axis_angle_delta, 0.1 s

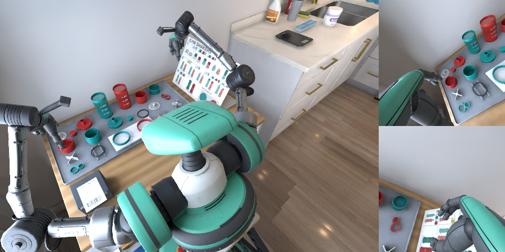R 663 -308 282, 0 0 -100, 97 -26 0, 46, tips 15 16 124, 24 78 125, 6 78 125, -10 40 66, -22 39 59. L 499 311 269, 0 0 -100, -100 0 0, 96, tips 15 12 123, 23 -106 124, 6 -106 125, -10 -40 66, -22 -39 60. Base. Camera -116 193 786, 53 -39 -75, -61 -79 -2

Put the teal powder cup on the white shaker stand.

right position: 0.6 1.0 -1.1; gripper: 5.6; thumb: 0.0 -0.7 0.0; index: 0.0 0.7 0.0; middle: 0.0 0.7 0.0; ring: 0.0 0.0 0.0; little: 0.1 0.0 0.0
left position: 0.9 -0.5 -1.0; rotation: 0.00 0.01 1.00 3.0; thumb: 0.0 0.0 0.0; index: 0.0 0.3 0.1; middle: 0.0 0.1 0.0; ring: 0.0 0.0 0.0; little: 0.1 0.0 0.1
base: 0.0 0.0 0.0
